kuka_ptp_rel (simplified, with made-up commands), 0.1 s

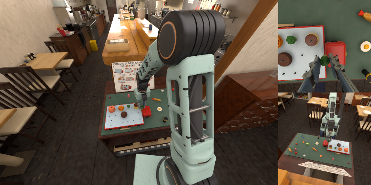R joints -20 27 2 115 -2 38 -2, 435 157 111, 0 -1 -100, 43 -90 1, 26. Torso joints 368. Base. Camera 1 142 706, 70 6 -71, 8 -100 0

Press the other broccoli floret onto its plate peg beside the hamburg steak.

PTP_REL {A1 -2.51, A2 0.84, A3 0.33, A4 -0.72, A5 -0.50, A6 -0.11, A7 2.29}
GRIP(0.7)
